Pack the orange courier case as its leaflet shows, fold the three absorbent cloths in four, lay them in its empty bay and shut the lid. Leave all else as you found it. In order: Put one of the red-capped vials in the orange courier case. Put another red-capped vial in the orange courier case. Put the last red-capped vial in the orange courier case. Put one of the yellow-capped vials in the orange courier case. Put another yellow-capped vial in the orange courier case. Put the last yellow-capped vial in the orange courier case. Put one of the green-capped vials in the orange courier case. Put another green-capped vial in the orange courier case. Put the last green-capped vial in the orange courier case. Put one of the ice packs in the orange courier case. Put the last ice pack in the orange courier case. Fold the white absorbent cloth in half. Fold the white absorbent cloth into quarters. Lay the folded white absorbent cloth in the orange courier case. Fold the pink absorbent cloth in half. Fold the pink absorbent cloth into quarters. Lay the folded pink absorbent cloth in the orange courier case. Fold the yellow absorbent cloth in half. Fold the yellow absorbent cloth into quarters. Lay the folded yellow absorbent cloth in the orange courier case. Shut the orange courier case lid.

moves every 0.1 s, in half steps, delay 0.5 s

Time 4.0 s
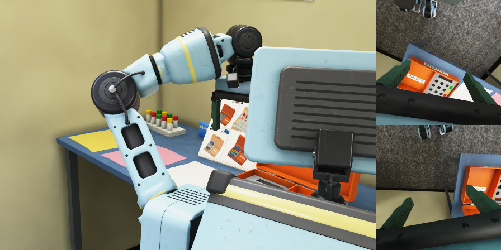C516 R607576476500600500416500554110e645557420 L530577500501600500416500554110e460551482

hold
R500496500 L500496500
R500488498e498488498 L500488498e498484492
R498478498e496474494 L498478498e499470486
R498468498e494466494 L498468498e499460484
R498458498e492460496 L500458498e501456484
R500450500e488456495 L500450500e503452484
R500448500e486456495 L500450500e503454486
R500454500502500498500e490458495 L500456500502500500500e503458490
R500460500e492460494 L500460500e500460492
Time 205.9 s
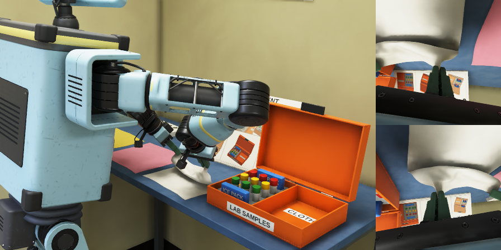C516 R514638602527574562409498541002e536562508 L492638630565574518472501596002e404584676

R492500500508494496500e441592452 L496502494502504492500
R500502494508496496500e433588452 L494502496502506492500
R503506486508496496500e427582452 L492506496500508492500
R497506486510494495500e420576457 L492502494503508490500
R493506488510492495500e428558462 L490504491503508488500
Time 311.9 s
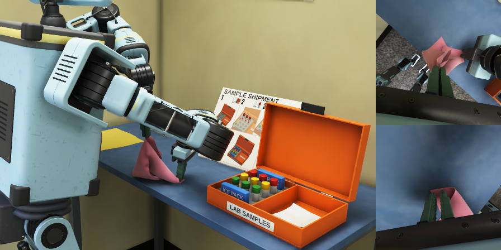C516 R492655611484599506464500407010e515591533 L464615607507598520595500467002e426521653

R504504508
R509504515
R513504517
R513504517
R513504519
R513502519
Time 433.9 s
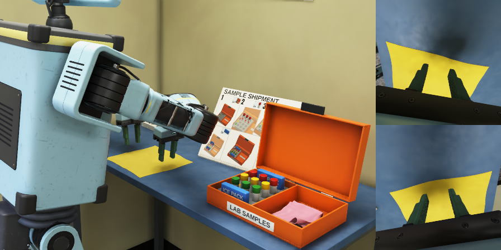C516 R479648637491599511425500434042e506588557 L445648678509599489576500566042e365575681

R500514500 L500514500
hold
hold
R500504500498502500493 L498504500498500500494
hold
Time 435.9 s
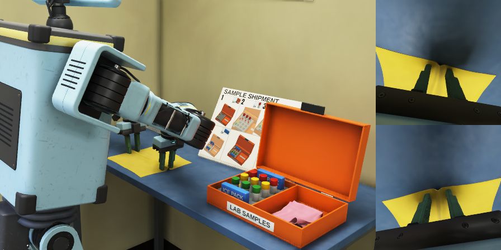C516 R479655637491599511424500435031e504592557 L445655678510599489576500566030e366578681

R500504500498500500495 L498504500498500500494
hold
hold
hold
R500504500500500500493 L498506502500500502494
hold
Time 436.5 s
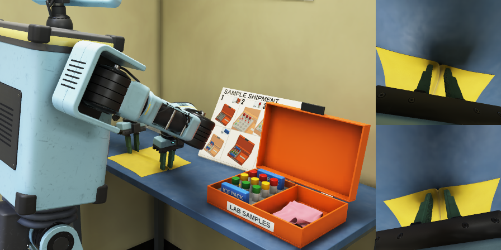C516 R479655637490599511424500435020e504592558 L445655678509599490576500565019e366578681

L498504500
L498504500500500500500
hold
hold
R502504498500500500495 L498506500500500500495
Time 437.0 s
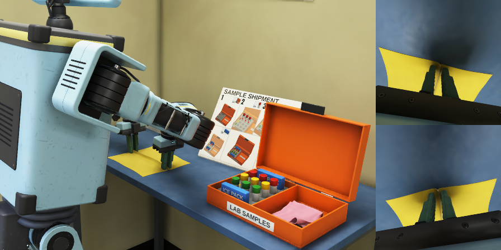C516 R479655638491599510424500435013e504592558 L445655678509599489576500565013e367578681

hold
R500504500
hold
hold
hold
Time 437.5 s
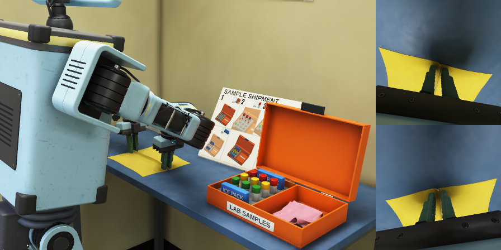C516 R479655638491599510424500434007e504592558 L445655678510599490576500565013e366578681

R500504500500500500495
hold
hold
hold
hold
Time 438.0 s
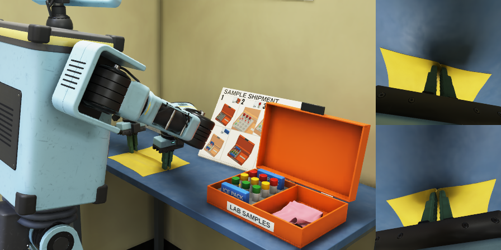C516 R479655638491599510424500434007e504592558 L445655678510599490576500565008e366578681

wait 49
R502496500e504490500 L498498500
R502490500 L498490500
R502484500 L500484500500500502495
R500482500 L500482500
R500482500 L500480500
R500484500 L498482500
R500486500 L500484498
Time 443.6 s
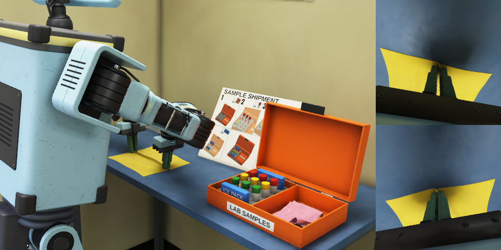C516 R479654638491599511424500434002e505590558 L445655678509599489576500565007e366577681

R500486500 L500486498
R500492500 L500492500
L500498500
hold
hold
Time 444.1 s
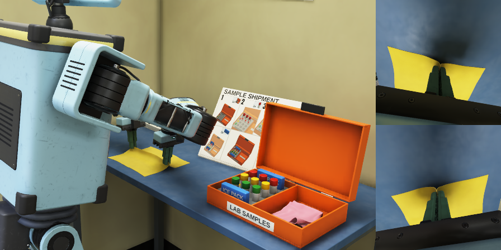C516 R479649638491599511425500434002e506588558 L445650678509599490576500565002e365575681

hold
R500486500 L500486498
R500470500 L498472498
R500460498 L498462500
R498460496 L498460498
R500458498 L500458498
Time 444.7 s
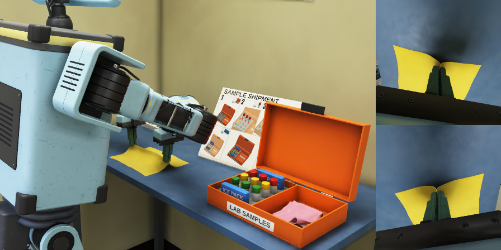C516 R479648638491599511424500434002e506588558 L445648678508599489576501565002e365575682

R498458498 L500456498498500500500
R498458498 L500458498
R498458498 L498458498
R500458494 L498458492
R501460486 L501460486
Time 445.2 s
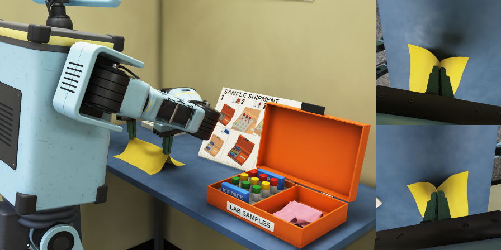C516 R479638637491599511424500434002e509584558 L445638678509599490576500565002e364571682

R503464476 L503462476502500498500e500482504
R504468466500500498500e525484475 L504468466e500484502
R505478454502500496500 L507478454502500498500e504492500
R507486446 L509488446502500496500e508498500
R508498440502500498500 L508498440502500496500
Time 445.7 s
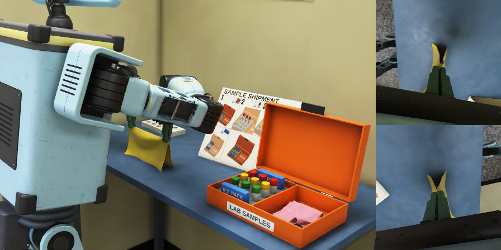C516 R479626636491599511425500434002e511579557 L444626676509599489576501565002e363567683

R508500440502500498500 L508500440502500496500
R508498440502500496500 L507498442502500496500
R506500440502500496500 L508500440502500498500
R508502440 L508502440502500498500
R510502440502500498500 L510502440504500496500
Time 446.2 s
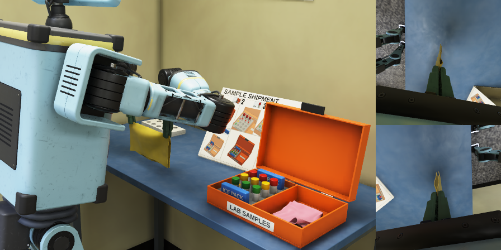C516 R481621622493599513424503435002e519578547 L446621663512599491575497566002e364565684

R508500440502500496500 L508500440
R506500440502500496500 L508500440502500498500
R508500440502500496500 L508500440504500496500
R508500440 L508500440
R508500440502500498500 L510500440502500496500
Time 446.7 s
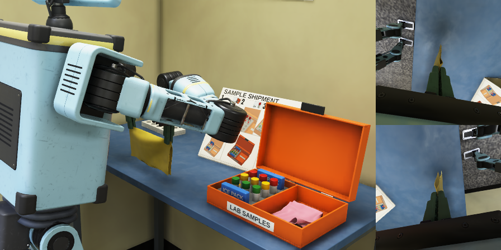C516 R483621606496599516425508435002e525579532 L448621646515599494575492565002e370567683

R507502442502500496500 L509500444502500496500
R505502452 L505500452502502496500e541502490
R504500466500500498500 L504500466502502498500
R503500482 L503500484
hold
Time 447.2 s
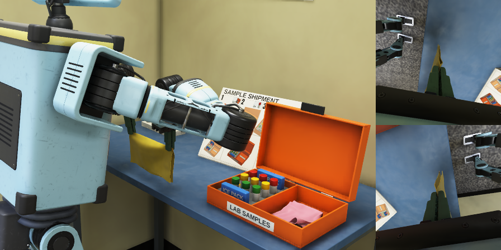C516 R485620589500598518425512435002e529579517 L450620629518598497575489565002e382571681

hold
L500500500
hold
hold
hold
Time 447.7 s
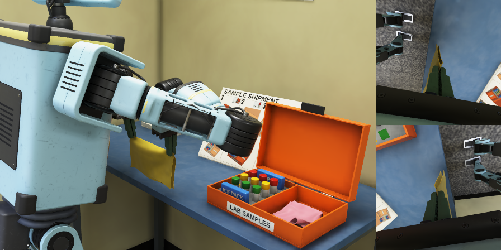C516 R486620581501598519425514435002e530579509 L451620622519598498575487565002e388571680

hold
hold
hold
hold
hold
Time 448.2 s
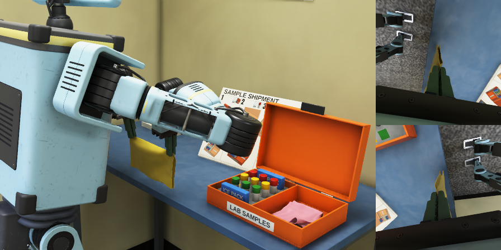C516 R486620581501598519425513435002e530579509 L451620622519598498575487565002e388571680

hold
hold
R500502500 L500502500
R504512504 L504512504
R510524509 L510524509
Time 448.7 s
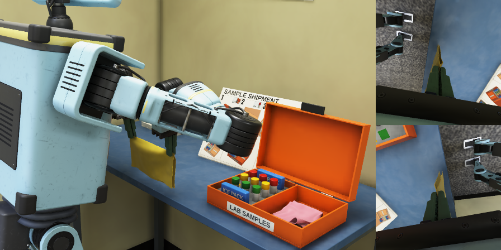C516 R486620581501598519425514435002e530579509 L451620622519598498575487565002e388571680

R515528513500500502500 L515528513
R519526515498500504500 L519526515498498502500
R521522517498500504500 L521524517496498504500
R523520519498500504500 L521520519496500506500
R523516519494500506500 L523514521494500506500
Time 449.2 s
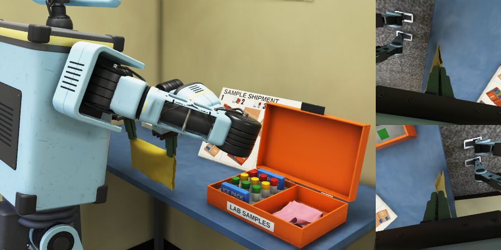C516 R487623582501598519425513435002e529580509 L452623622519598498575487565002e388573679

R523512521494500508500 L523512521494500508500
R523508521493500510500e501492516 L523510521494500508500
R523508521491500510500 L525508519491500510500
R525508521491500510500 L525508521491500510500
R525510521491500510500 L523508521491500510500
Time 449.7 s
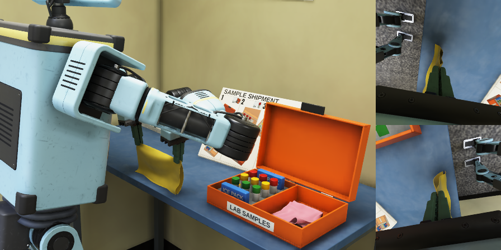C516 R493629587497599515425508435002e529582510 L458629627515599494575493566002e389575679

R523508519491500510500 L523508519491500510500
R523508517493500510500 L521510519491500510500
R521510517493500510500 L519510517491500510500
R519512517491500510500 L519510515491500510500
R517512517491500510500 L519512515491500510500
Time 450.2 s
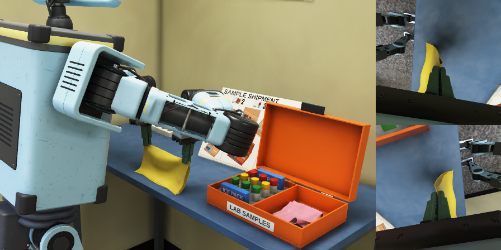C516 R499632593488599507424495435002e529581515 L464632633506599486575504566002e393575677

R517514515491500510500 L517514515491500510500
R517516513492500508500 L515514515491500510500
R515516513492500508500 L515516513491500510500
R515516513491500510500 L515518513491500510500
R513518513491500510500 L513518513491500510500
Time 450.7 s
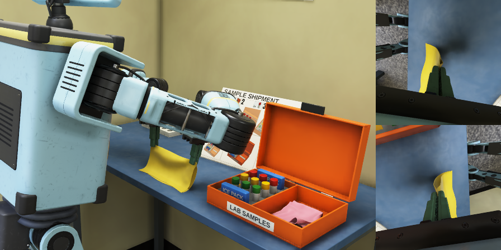C516 R505635598478598500425483436002e528581521 L470635638496598478574517565002e399576675

R513520513491500510500 L513518513492500508500
R513522511491500510500 L513520511493500510500
R513522511491500510500 L513522511493500510500
R513524511491500510500 L513522511491500510500
R511524511491500510500 L511524511491500510500
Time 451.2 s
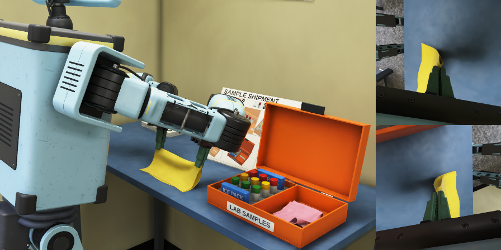C516 R509639602469595492428471437002e525583529 L474640642487595470572530563002e406579671

R511524511492500508500 L512526509491500510500
R512524509494500508500 L512524509494500508500
R510522507494500508500 L510520509494500506500
R504512504 L504512504498500504500
L502504500500500502500
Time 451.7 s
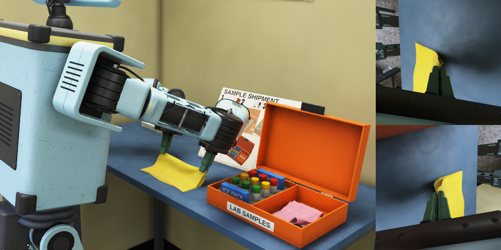C516 R513646605460590484431459440002e521585538 L478646645479590463569541560002e414581664

L500500500
hold
hold
hold
R500500500500500500514 L500500500500500500514
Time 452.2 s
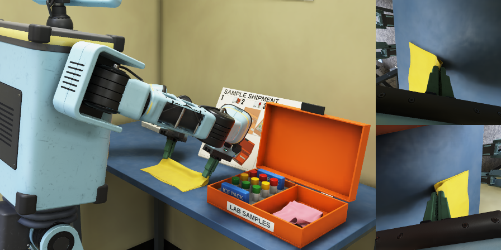C516 R515650606456587480433453442002e517586545 L480650647474587459567547558002e420583658

hold
hold
hold
hold
R502502502502500498500 L504500502502500498500
R504502504504500496500 L506500504504500494500
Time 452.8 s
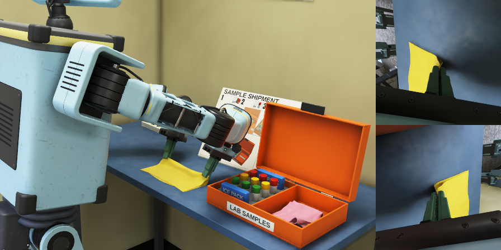C516 R515650606456588480433453442012e517586545 L480650647474587459567547558012e420583658

R506502504506500494500 L504502504504500494500
R506500504504500494500 L504502504504500494500
R504502504504500494500 L504502504504500494500
R504502504506500494500 L504502504506500494500
R504502502504500494500 L504502504506500494500
R506500504504500494500 L506500504504500494500e496492508
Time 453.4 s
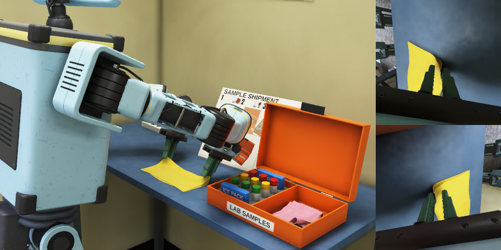C516 R515650607458589482432456441016e518586544 L481650647476589461568544559016e419583659

R506500504506500494500 L506500504504500494500
R504500504506500494500 L504500504504500494500
R502502502504500494500 L502502502504500494500
R504500502504500494500 L504502504506498494500
R504500502504500494500 L504500502506500494500
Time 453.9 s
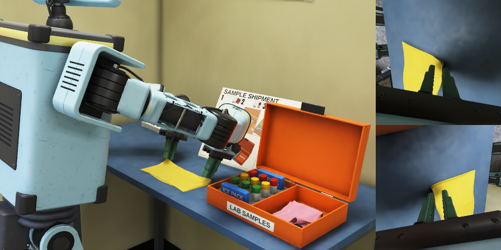C516 R516651608463592486430462439016e519586542 L482651648481592465570537560016e417582661

R504498504506500494514 L504496504504500494514
R506492504506500492500 L506492504506500492500
R508482504507502490500 L506484504509500490500
R506474506509500490500e515482483 L506476504509500490500
R504472504511500491500 L504472506509500490500
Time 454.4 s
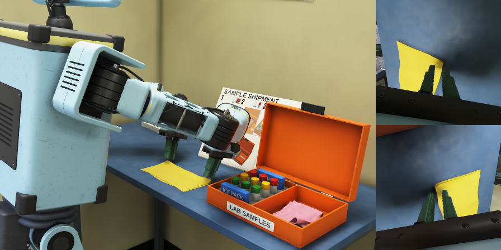C516 R518651609468594491428469437016e520586539 L483651649486594470572530563016e415581663

R504474502509500490500 L504474504509500490500
R502480502506500492500 L502480502506500492500
R500490502 L502490500
hold
R500500500 L500500500
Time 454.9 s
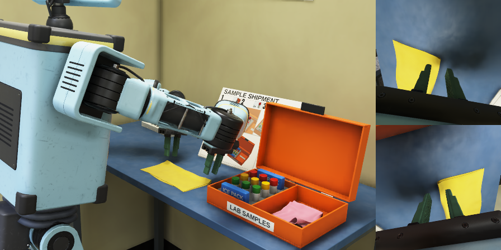C516 R519646610476597498426480436030e523583535 L484647650494597476574520564030e411579667

hold
R498500500500502500512 L500498500500502500512
R494500498500506498500 L502498498500506498500
R488500495502512498500 L502500494500512496500
R482498495502518498500 L502500492500518496500
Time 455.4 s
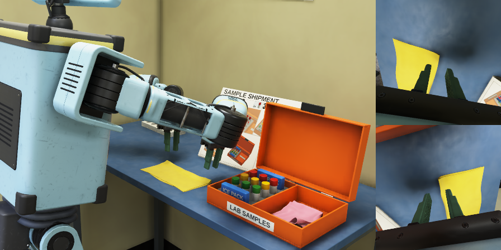C516 R519643611480598501425486435030e524582533 L485643651498598480575514565030e410577669

R476496493504524496500 L505498490498524496500
R472496492504530494500 L507496486498530494500
R471496490504532494500 L507498484498532494500
R468496492504532496500 L507498484498532494500e508494496
R468498492504534496500 L507498486498532494500e508492496
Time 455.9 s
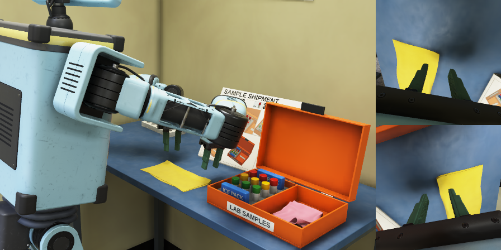C516 R518643610481598504421487441042e525582530 L485643650499598480579513560042e410578669

R468498496504534494500 L507498486500534492500
R470498496504532494500 L507500484500534492500
R470500496504532496500 L507502484498532494500
R470500498504532496500 L509500484498532494500
R470502500504532496500e496508506 L509500483498532494500
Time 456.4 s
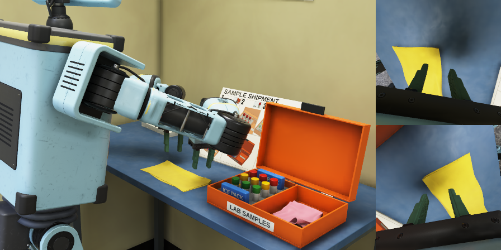C516 R509642607489599513405494469042e526585524 L487642646499598479595508531042e412577667

R472502502502534496500 L509500483498532494500
R472502502500534498500 L509502483498532498500
R472502504500532500500 L511500481498532502500
R474502504500532500500 L511502481496532502500
R474504504500534500500 L509502481496534502500
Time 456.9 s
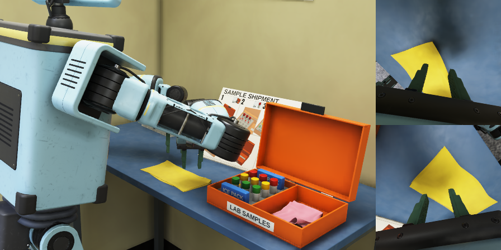C516 R501641607498598518400499496042e524588523 L489642642499598479600502503042e415577665

R472504506500534500500 L509504481496534502500
R471504510500532500500 L511502481496532502500
R473506510500532500500 L511504479496532502500
R473506510500534500500 L511504479498532502500
R471506510500534500500 L511504479498532502500
